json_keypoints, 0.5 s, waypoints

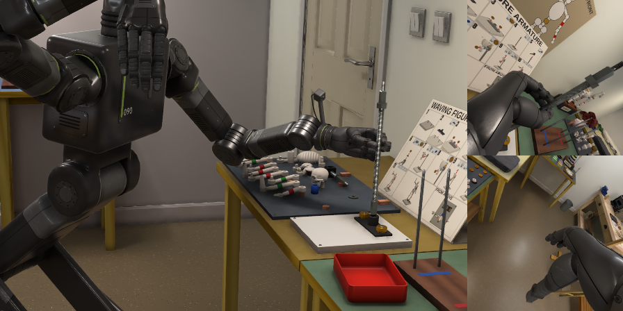R 407 -458 429, 0 0 -100, 50 -86 0, 96, tips 15 -12 123, 21 106 124, 4 106 125, -13 107 122, -28 104 102. L 626 190 209, 65 -76 0, -76 -65 2, 6, tips 15 -36 124, 24 -56 126, 5 -57 125, -10 -43 56, -22 -42 51. Base. Camera 1025 -1500 617, -40 88 -25, 91 42 3
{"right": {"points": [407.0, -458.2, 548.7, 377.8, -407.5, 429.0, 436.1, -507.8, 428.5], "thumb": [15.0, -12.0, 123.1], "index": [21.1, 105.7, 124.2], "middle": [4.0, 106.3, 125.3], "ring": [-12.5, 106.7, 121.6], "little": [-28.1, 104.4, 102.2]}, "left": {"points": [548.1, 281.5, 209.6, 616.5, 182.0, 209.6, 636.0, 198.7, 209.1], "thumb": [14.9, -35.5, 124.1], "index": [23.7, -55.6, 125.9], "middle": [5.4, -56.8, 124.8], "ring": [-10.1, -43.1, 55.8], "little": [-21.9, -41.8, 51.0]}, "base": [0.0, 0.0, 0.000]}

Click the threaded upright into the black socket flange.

{"right": {"points": [406.7, -456.8, 548.9, 377.1, -407.2, 428.8, 436.0, -507.1, 429.0]}, "left": {"points": [548.1, 281.5, 204.2, 618.7, 183.8, 203.5, 633.8, 196.9, 203.2], "thumb": [22.1, -63.6, 112.0], "index": [20.4, -39.4, 119.2], "middle": [5.4, -44.6, 118.5], "ring": [-10.3, -43.4, 55.5], "little": [-21.2, -40.9, 51.8]}, "base": [0.1, 0.0, 0.000]}
